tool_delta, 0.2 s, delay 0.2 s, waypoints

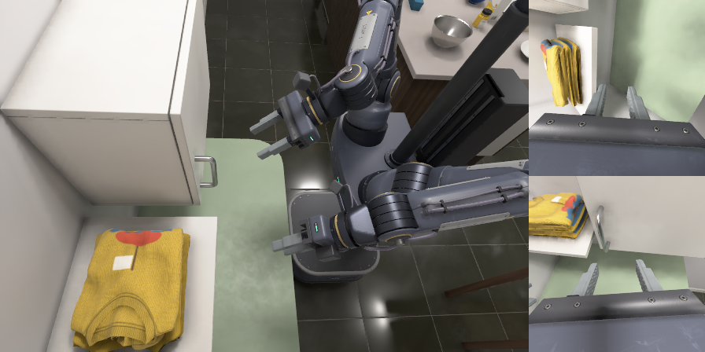R 35 510 398, -79 58 -20, -25 -1 97, 59. L 94 598 189, -75 66 -6, 66 75 5, 33. Base. Camera 1735, 8 85 52, 100 -9 0

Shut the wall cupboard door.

R501502498500499500500 L500500500500500500500 B499501500
